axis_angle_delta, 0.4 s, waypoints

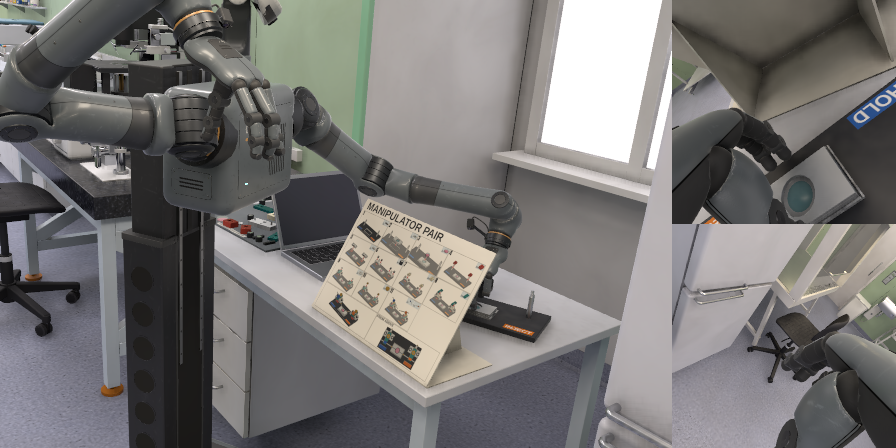R 338 -446 532, 0 0 -100, 98 -19 0, 96, tips 17 -13 122, 29 106 123, 6 107 125, -18 107 121. L 549 336 49, 0 0 -100, 13 99 1, 63, tips 17 -7 124, 27 -87 125, 6 -87 125, -13 -41 66. Base. Camera 813 -1224 715, -37 88 -31, 91 41 7

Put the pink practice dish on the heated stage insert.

right position: 0.0 0.0 0.0; thumb: 0.0 0.0 0.0; index: 0.0 0.0 0.0; middle: 0.0 0.0 0.0; ring: 0.0 0.0 0.0
left position: -0.1 0.1 1.3; rotation: -0.41 0.87 0.28 0.1; gripper: 6.4; thumb: 0.0 0.0 0.0; index: 0.0 0.0 0.0; middle: 0.0 0.0 0.0; ring: 0.0 0.0 0.0
base: 0.0 0.0 0.0
